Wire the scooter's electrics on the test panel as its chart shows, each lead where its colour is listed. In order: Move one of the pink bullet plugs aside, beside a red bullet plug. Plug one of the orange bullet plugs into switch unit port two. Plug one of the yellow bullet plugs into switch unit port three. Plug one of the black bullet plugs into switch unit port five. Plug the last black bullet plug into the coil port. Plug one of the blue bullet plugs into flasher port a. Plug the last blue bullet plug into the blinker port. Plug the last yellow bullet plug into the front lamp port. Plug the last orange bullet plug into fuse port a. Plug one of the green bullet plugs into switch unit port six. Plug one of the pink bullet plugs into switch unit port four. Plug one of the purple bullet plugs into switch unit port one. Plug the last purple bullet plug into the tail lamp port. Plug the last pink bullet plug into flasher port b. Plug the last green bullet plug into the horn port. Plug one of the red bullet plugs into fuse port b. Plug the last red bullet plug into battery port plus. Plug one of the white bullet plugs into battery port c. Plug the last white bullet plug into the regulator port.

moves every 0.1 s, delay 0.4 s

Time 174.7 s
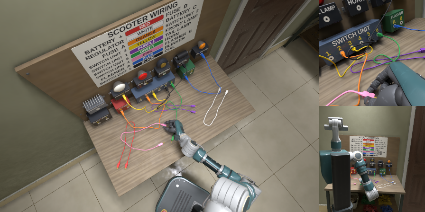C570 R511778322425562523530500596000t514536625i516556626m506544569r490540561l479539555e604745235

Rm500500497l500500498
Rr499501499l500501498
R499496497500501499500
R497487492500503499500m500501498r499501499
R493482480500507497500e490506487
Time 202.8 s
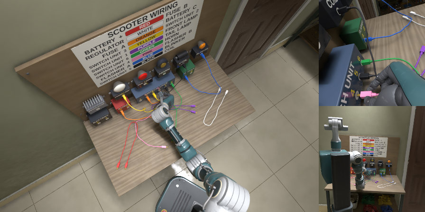C570 R506771369458563565591526534000t514536624i517558627m507545562r490543555l478542550e550753263

R493499503499505500500
R493499504499505500500
R494500503499504500500
hold
R496500502500500500500
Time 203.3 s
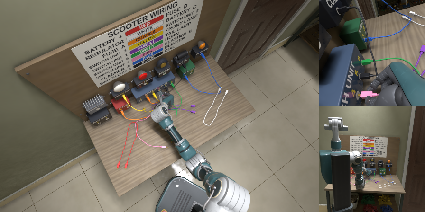C570 R505771369460564566592525531000t513537624i516557626m507545562r490543555l478542550e547752264

hold
hold
R496499503
R496499503500501500500
R495499504500502500500
R494499504500502500500
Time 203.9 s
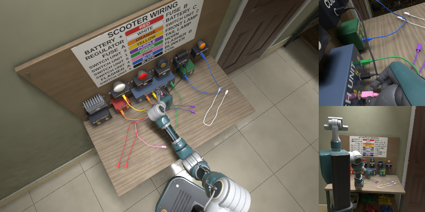C570 R505770370464565567593525526000t512538624i516558626m507545562r490543555l478542550e545752265

hold
R495500503
hold
hold
hold
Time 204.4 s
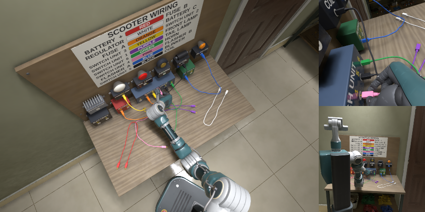C570 R504770370466566567594525523000t511539624i516558626m507545562r490543555l478542550e543751266

hold
R495500503500500500500
R494500504500501500500
R493499505
R492499506
Rt509525489
hold
Rt508525489
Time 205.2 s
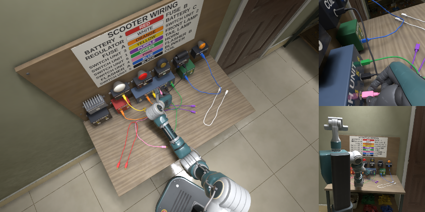C570 R504770370468566568595524522000t510539624i516559627m507545562r490543555l478542550e542750266

hold
Ri506469486e502499504
R498500500t507515494i504478491m500500502r500499502l500499501
R501499499500500500500t505496499i501498497m500499504r500498506l501499503
R501499499t505483501i500511498m499499509r500499506l501497506
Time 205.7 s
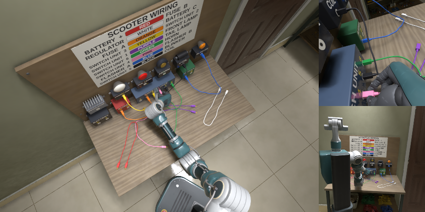C570 R504770371468566568595524521000t510540623i516559627m507545562r490543555l478542550e541750267

R500498499t504482501i499514499m499499506r500498508l501498507
Rt502484501i499514499m500500503
R502497496i499506500m500500502r500498504
R506493489t502493501i500501501m500500502r500500502l500500502e509503497
R512487480t502496501i500498501m500500504e522505496
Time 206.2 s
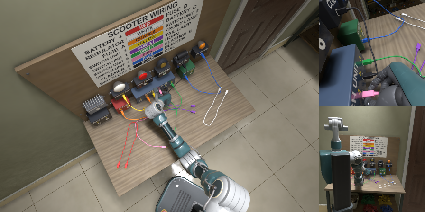C570 R503770371468566568595524522015t514526624i515570625m506543570r490541564l479539557e542750267

R519480468t500501500m500500502e528508488
R524476459t500503500m500500502e529510481
R525475453r500500499e533509480
R525475452e535506483
R525476453e532504481
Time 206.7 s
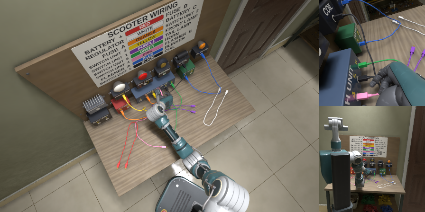C570 R508765364468566568595524521025t516518625i515573626m506543573r490540567l479539560e549752265

R526477453500500500500e526504478
R525477453e523504476
R525477455e521503477
R520481464e516501482
R514488475
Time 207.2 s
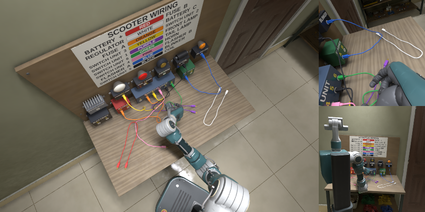C570 R521753341467566568594525522022t516521624i515572626m506543574r490540566l479539560e565756254

R506494487
R502498495
hold
hold
hold
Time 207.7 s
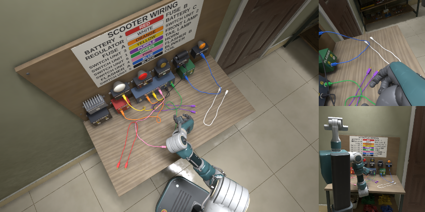C570 R530745325467566568594525522022t516521624i515572626m506543574r490540566l479539560e572756246

R499499500501499500500
R497498501501498500500
R494497503501497500500e503498507
R491496505502495500500e505498511
R489495507503493499500e507497512
R486495508504491499500e507497513
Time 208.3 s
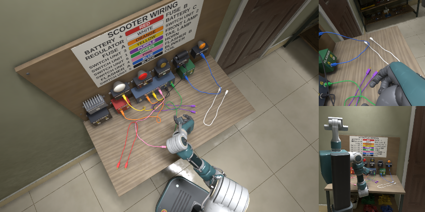C570 R529744326466565568594524523022t516521624i515572626m506543574r490540566l479539560e573756246

R483493509504490499500e507495516
R481493510504489499500e508495518
R479492511505488499500e510493521
R476492510505486499500e511492523
R474491510505484499500e512490525
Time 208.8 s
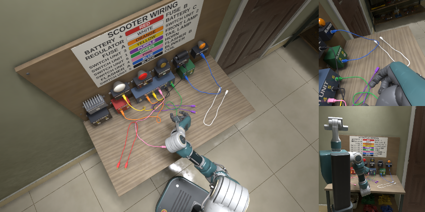C570 R522742330459563566591522536022t516521624i515572626m506543574r490540566l479539560e575755252

R472491509505483498500e513488526
R471493508505483497500e513485528
R470494506505482497500e514483529
R470494505505481497500e515481530
R471495504504480497500e515478532
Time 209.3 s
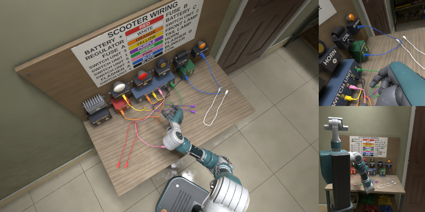C570 R508738336444559558578515561022t516521624i515572626m506543574r490540566l479539560e580750264

R471497502503479496500e515474533
R472500501503479495500e515471533
R474501500502480495500e515467533
R478503499501480494500e514464533
R481505498500480494500e514460533
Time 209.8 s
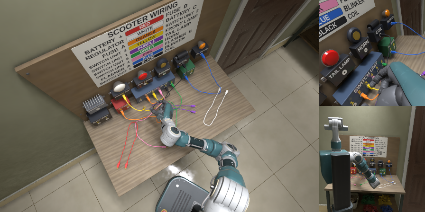C570 R492737338431560540554505584022t516521624i515572626m506543574r490540566l479539560e586740280

R485507499499481493500e514457531
R490507500498483493500e512453530
R495507502497484493500e511450528
R500507504497485493500e510447525
R505505506496487492500e507442523
